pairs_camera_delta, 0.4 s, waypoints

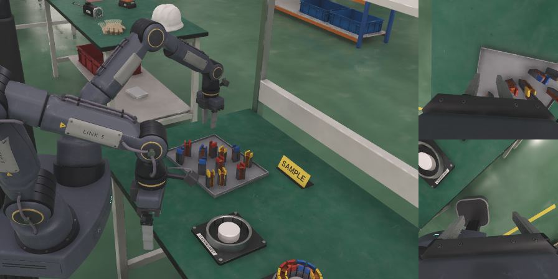R -128 195 1059, -4 86 51, -5 51 -86, 110. L 0 -66 1835, -4 86 51, 68 40 -61, 37. Base. Camera 980, 4 -86 -51

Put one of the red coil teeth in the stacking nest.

R: position x=+0 y=+0 z=+0 rotation rx=+0.1 ry=+0.0 rz=+0.0 | L: position x=+15 y=+49 z=-82 rotation rx=+0.1 ry=-0.9 rz=-0.5 | base forward=+0 left=+0 turn_left=+0.0
